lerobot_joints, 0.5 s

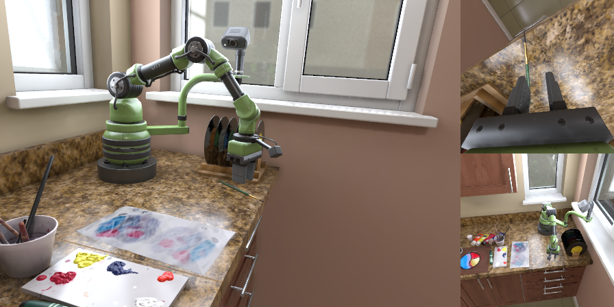R joints -43 60 82 -12 44 5, 277 258 59, 0 0 -100, 45 -89 0, 29. Camera 934 -152 332, -84 47 -26, 47 88 6
{"j1.pos": -43.0, "j2.pos": 60.5, "j3.pos": 82.0, "j4.pos": -11.6, "j5.pos": 43.7, "j6.pos": 4.8, "grip.pos": 30}

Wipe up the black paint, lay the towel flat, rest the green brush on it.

{"j1.pos": -46.4, "j2.pos": 60.6, "j3.pos": 81.6, "j4.pos": -11.5, "j5.pos": 44.0, "j6.pos": 18.2, "grip.pos": 30}
